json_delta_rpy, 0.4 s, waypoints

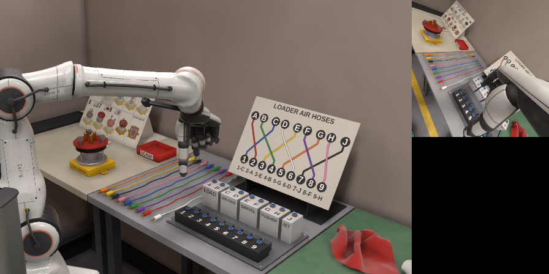R 411 -304 273, 0 0 -100, 100 0 0, 87, tips 22 -9 176, 22 137 178, 9 62 106, -14 57 95, -30 55 85. Base. Camera -938 -658 890, 91 21 -36, 23 -97 2

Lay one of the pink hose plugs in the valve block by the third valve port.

{"arm": {"position": {"x": 22.8, "y": 33.1, "z": -13.9}, "rotation": {"roll": 0.9, "pitch": 0.3, "yaw": 2.3}, "grip": 0.43, "thumb": {"thumb_x": 0.0, "thumb_y": 21.7, "thumb_z": 0.5}, "index": {"index_x": 0.0, "index_y": -18.4, "index_z": -0.1}, "middle": {"middle_x": -0.1, "middle_y": 0.2, "middle_z": -0.2}, "ring": {"ring_x": 0.0, "ring_y": 0.1, "ring_z": -0.3}, "little": {"little_x": 0.2, "little_y": -0.1, "little_z": -0.3}}}
